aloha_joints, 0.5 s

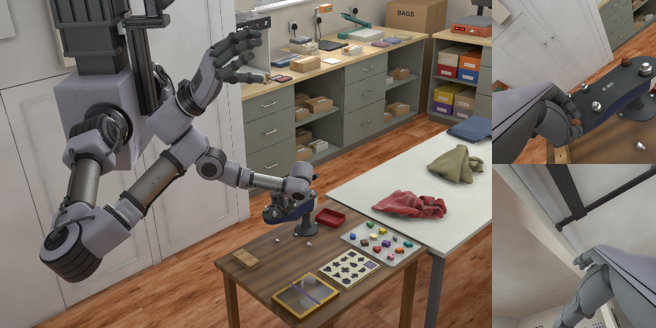R joints 20 73 136 -27 -47 123, 451 -341 971, 96 26 11, 2 -44 90, 96, tips 15 -12 123, 26 105 124, 5 106 125, -16 106 122, -40 102 103. L joints 26 -2 52 -26 -105 138, 455 343 190, 1 0 -100, 73 -68 1, 10, tips 14 -33 124, 21 -58 125, 5 -57 125, -12 -43 56, -28 -41 50. Torso joints 689. Base. Camera 556 -1279 1232, -13 88 -46, 99 11 -7
[0.455, -0.033, 0.902, -0.460, -1.837, 2.401, 0.10, 0.014, -0.033, 0.124, 0.021, -0.058, 0.125, 0.005, -0.057, 0.125, -0.012, -0.043, 0.056, -0.028, -0.041, 0.050, 0.345, 1.272, 2.368, -0.473, -0.814, 2.152, 1.00, 0.015, -0.012, 0.123, 0.026, 0.105, 0.124, 0.005, 0.106, 0.125, -0.016, 0.106, 0.122, -0.040, 0.102, 0.103, 0.689, 0.000, 0.000, 0.000]

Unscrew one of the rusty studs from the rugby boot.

[0.631, 0.044, 0.666, -0.090, -1.932, 2.942, 0.00, 0.017, -0.050, 0.118, 0.020, -0.049, 0.122, 0.005, -0.049, 0.122, -0.012, -0.043, 0.056, -0.028, -0.041, 0.050, 0.344, 1.278, 2.367, -0.474, -0.814, 2.158, 1.00, 0.015, -0.012, 0.123, 0.026, 0.105, 0.124, 0.005, 0.106, 0.125, -0.016, 0.106, 0.122, -0.040, 0.102, 0.103, 0.688, 0.000, 0.000, 0.000]
